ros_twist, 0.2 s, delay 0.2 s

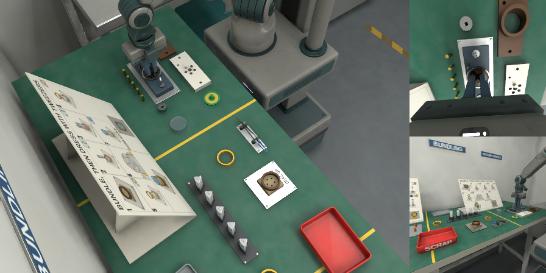R 433 2 43, 0 -1 -100, -100 -1 0, 10. Camera 697 757 980, -25 -44 -86, -83 56 -5

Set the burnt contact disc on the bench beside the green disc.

twist: {linear: {x: -0.009, y: 0.039, z: 0.119}, angular: {x: 0.00, y: 0.00, z: 0.00}}
gripper: {position: 0.007}
